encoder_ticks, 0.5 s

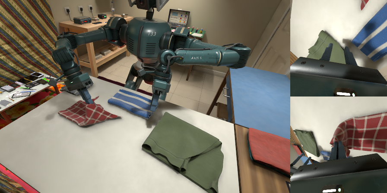R joints 84 29 -78 80 -82 71 -131, 557 -44 863, 10 50 -86, 2 -86 -50, 2. L joints 106 57 -101 121 78 -77 -7, 467 221 878, 40 -1 -92, -87 -31 -38, 38. Torso joints 253. Base. Camera 889 336 1275, -73 -27 -62, -40 91 7
3004,2380,1157,2960,1118,2852,553,2,3256,2701,900,3421,2935,1172,1970,38,253,0,0,2048

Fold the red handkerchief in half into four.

3004,2380,1157,2959,1119,2852,552,4,3210,2533,913,3284,3033,1180,2114,34,254,0,0,2048
